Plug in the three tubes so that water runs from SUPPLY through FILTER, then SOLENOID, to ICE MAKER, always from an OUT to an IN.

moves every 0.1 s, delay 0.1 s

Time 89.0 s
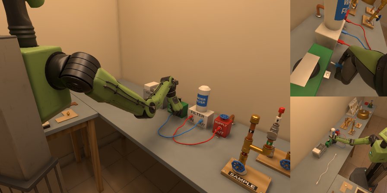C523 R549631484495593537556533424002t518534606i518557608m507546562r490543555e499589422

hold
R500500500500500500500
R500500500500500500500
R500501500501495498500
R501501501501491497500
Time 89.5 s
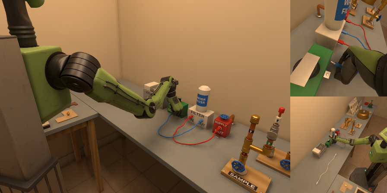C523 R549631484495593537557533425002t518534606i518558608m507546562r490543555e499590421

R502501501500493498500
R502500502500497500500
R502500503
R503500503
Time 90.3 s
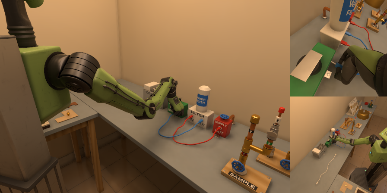C523 R550631485494593537563533430002t517534606i518558608m507546563r490543555e500590421

R501500501t503514492i503485491
R499500499t503515492i503485490
R497499498500500499500i500485490
R497499497
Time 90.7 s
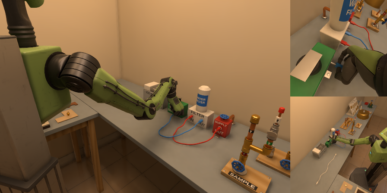C523 R550631485494592538564533430001t517535605i520557608m507546563r490543555e499590421

R498499498499500500500t502510496i502489494m500500499
Rt502506498i501493497
R500500500
Ri502493496
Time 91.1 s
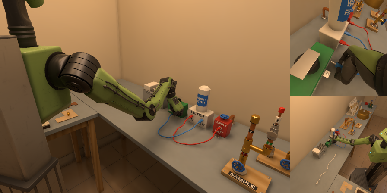C523 R549631484494593537564532430002t518534606i518557608m507546562r490543555e499591420

hold
R500499501500498500500
R501497501500496499500
R501496502500496499500
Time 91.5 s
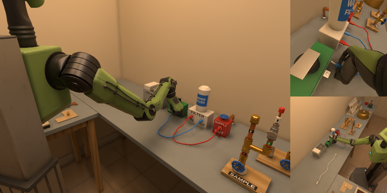C523 R549631484493593537565532431003t518534606i520557609m507546562r490543555e499591420

R502498502
R502499503
R503500503
R503500503501500500500t502508496i501492495m500500501
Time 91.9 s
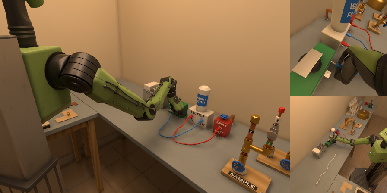C523 R550630484493593537567532433003t518534606i520557609m507546562r490543555e500590420

Rt502509495i501490494
Rt502508496i501491495
hold
Rt501509496i501490495
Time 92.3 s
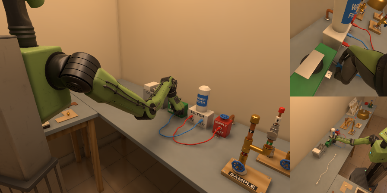C523 R550630485493592537567532433002t519534606i520557608m507546563r490543555e500590420

Rt501511495i501489493
R501500501t501510495i501489494
R502500502t501507497i501493496m500500499
R502500502500500501500i501492496
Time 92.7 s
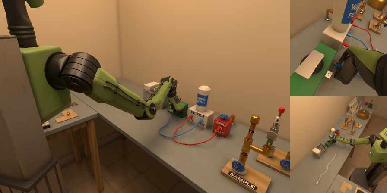C523 R550630485493592537567532433002t518534606i518557608m507546563r490543555e500589421

Rt502509496i502491495
Rt502511495i502489494
Rt502512494i503488493m500500501
Rt502514493i503486492
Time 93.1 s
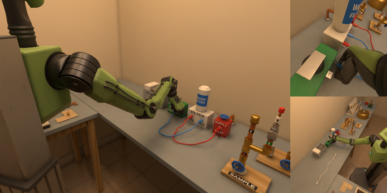C523 R551630486493592537567532433002t518534606i518557608m507546562r490543555e500589421

Rt502515492i502485490
R498500499500500500500t502513494i498486491
R494500495499500500500t503511495i501488493
R493500494t502510496i502489494m500500499
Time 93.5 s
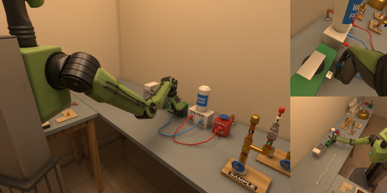C523 R550630485493592537567532433002t518534606i519557608m507546563r490543555e500590420

Rt501506498i500493496
R499500499500500500500i500492495
Ri500492495
Rt501507497
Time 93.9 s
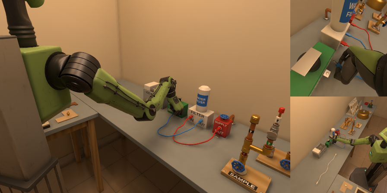C523 R549630484493593537567532433003t519534607i519557608m507546562r490543555e499591419

hold
hold
hold
hold
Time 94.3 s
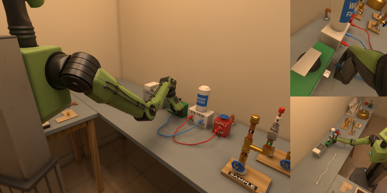C523 R549630484493593537567532433003t519533607i518557608m507546562r490543555e499591419

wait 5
Rt500508496i501493496
hold
hold
hold
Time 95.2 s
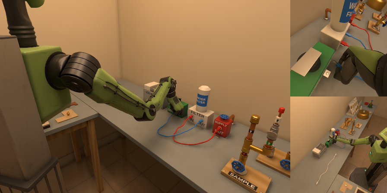C523 R549630484493593537567532433003t519534606i518557608m507546562r490543555e499591419

hold
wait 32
Rt499507496
hold
hold
